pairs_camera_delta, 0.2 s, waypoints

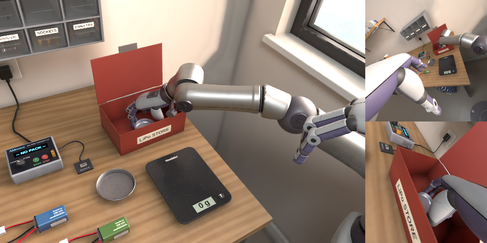R -117 13 1003, -9 69 72, -95 -28 15, 74, tips 16 7 138, 27 99 139, 5 98 137, -11 28 71. L 238 60 430, -9 73 68, 84 43 -34, 106, tips 17 12 136, 28 -115 137, 5 -116 138, -18 -116 134. Camera 723, 9 -73 -68

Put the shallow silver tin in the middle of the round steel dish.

R: position x=-1 y=+0 z=+0 rotation rx=+0.1 ry=-0.1 rz=+0.2 grip=-8 thumb thumb_x=+0 thumb_y=+5 thumb_z=-1 index index_x=+0 index_y=-3 index_z=+0 middle middle_x=+0 middle_y=-3 middle_z=+0 ring ring_x=+0 ring_y=+0 ring_z=+0 | L: position x=+0 y=+0 z=+0
